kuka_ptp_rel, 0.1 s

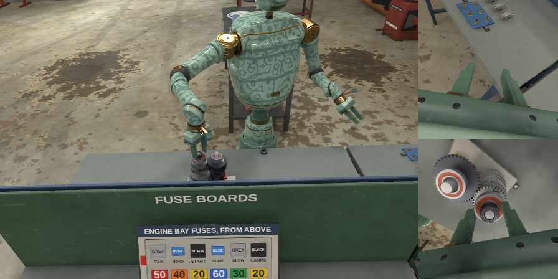R joints 65 70 -61 71 116 -109 -172, 449 -556 232, 0 1 -100, 43 -90 -1, 45. L joints -8 26 -14 121 1 -80 -101, 430 333 127, 74 36 -57, 45 -89 2, 45. Torso joints 455. Base. Camera 1368 -846 1018, -75 27 -60, 38 92 -5

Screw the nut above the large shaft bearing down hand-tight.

R: PTP_REL {A1 -0.41, A2 -0.21, A3 0.71, A4 -0.26, A5 -0.21, A6 -0.29, A7 -0.08}
L: PTP_REL {A1 0.04, A2 0.02, A3 0.00, A4 -0.10, A5 0.02, A6 0.07, A7 0.00}
